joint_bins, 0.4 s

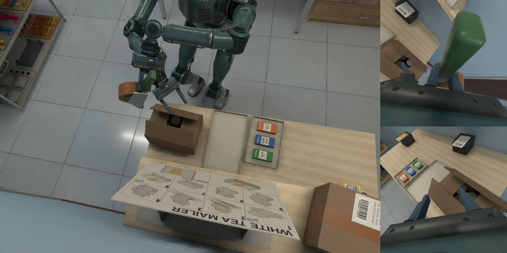R joints 75 -1 -61 65 -106 60 -12, 570 179 223, 25 71 -65, 94 -35 -2, 70. L joints 115 19 -88 77 -117 87 107, 635 101 420, 75 16 -64, 55 -68 48, 22. Torso joints 348. Base. Camera 923 539 1228, -28 -24 -93, -52 85 -7

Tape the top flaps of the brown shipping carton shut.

140 93 135 53 142 117 84 223 119 68 113 70 116 99 63 0 128 128 128 128
